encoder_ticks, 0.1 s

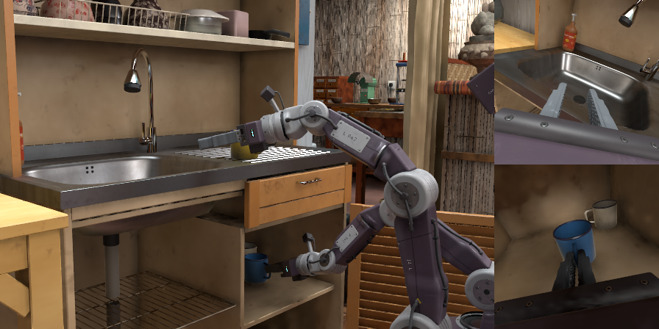R joints -15 47 94 -149 36 -20, 710 -100 77, 95 -7 -31, -7 -100 0, 8. L joints 10 0 64 -21 42 -160, 530 339 525, 88 41 -24, 42 -91 0, 38. Torso joints 49. Camera -413 1211 651, 68 -72 -14, -73 -68 1
1881,2578,3120,356,2457,1818,8,2166,2044,2778,1806,2530,223,38,49

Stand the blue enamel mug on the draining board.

1889,2587,3104,352,2462,1798,0,2166,2045,2778,1806,2530,223,38,49
